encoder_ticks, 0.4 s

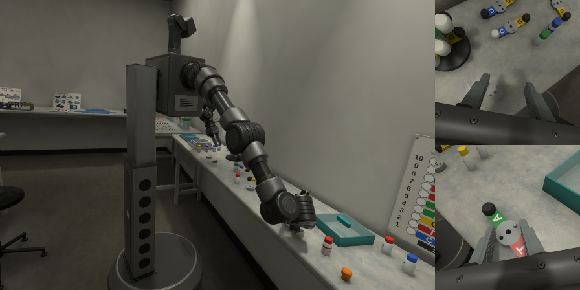R joints -7 64 -79 23 73 56 -74, 242 -685 31, 60 47 -64, 62 -79 0, 40. L joints 71 25 -100 125 -56 -43 -62, 406 41 135, 28 -42 -86, -83 -56 0, 58. Torso joints 842. Base. Camera -413 -1086 467, 57 79 -24, 82 -56 9
1965,2776,1146,2313,2879,2684,1210,40,2861,2330,906,3473,1413,1561,1344,58,842,0,0,2048

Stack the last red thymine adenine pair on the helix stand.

2080,2797,820,2313,3016,2479,1313,36,2862,2331,906,3473,1413,1562,1344,58,841,0,0,2048
